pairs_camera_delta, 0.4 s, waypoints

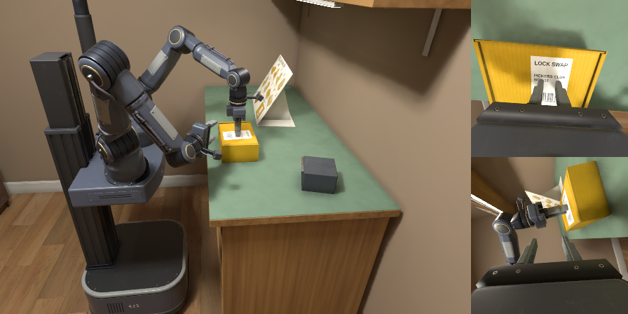R -82 -95 1099, 36 -40 84, -16 87 47, 51. L 9 -102 1261, -1 87 50, 11 50 -86, 23. Base. Camera 626, 2 -87 -50

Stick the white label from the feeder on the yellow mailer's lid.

R: position x=+0 y=+0 z=+0 rotation rx=+0.1 ry=+0.0 rz=-0.1 | L: position x=-23 y=-7 z=-7 rotation rx=+0.0 ry=-0.2 rz=+0.2 | base forward=+0 left=+0 turn_left=+0.0
